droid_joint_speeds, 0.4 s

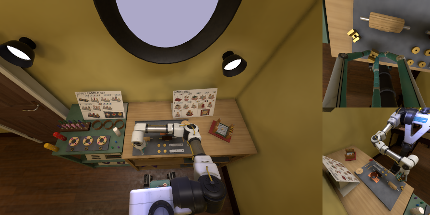R joints 60 9 -88 93 -120 89 16, 357 127 54, 0 0 -100, -37 -93 0, 15, tips 0 -27 201, 8 3 200, -5 4 200. Torso joints 522. Base. Camera 46 -7 1184, 54 -4 -84, -8 -100 0

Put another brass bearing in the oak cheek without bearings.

[0.07, 0.64, 0.05, 0.36, 0.12, -0.07, -0.19, 1.00, 0.000, -0.014, 0.001, -0.004, 0.010, 0.000, -0.008, 0.011, 0.004, 0.000, 0.000, 0.000, 0.000]
